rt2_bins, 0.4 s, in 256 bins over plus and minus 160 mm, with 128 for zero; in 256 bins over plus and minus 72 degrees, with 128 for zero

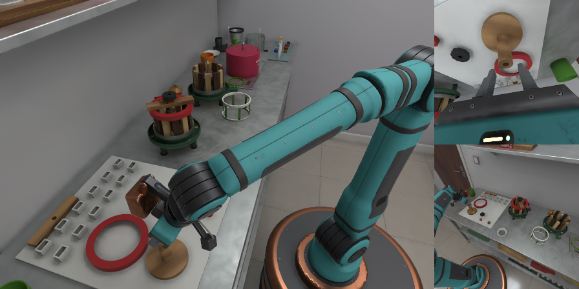R 648 25 947, 39 -31 -87, 62 79 0, 47. Base. Camera 600 414 1499, -18 -76 -62, -97 25 -2

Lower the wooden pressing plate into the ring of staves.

0 128 127 110 128 128 128 145 128 128 128
